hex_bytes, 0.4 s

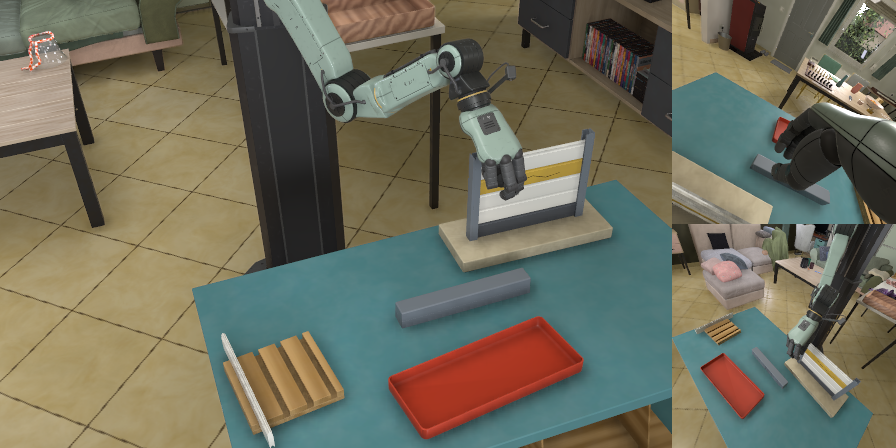R 274 874 1244, 13 99 2, 27 -1 -96, 17, tips 20 38 149, 31 74 150, 9 74 150, -13 49 80. Camera 1900, -4 61 79, 100 7 0

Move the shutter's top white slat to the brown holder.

B7E54A6FD7FF8A4818DA1800800800800800800800800800800800800
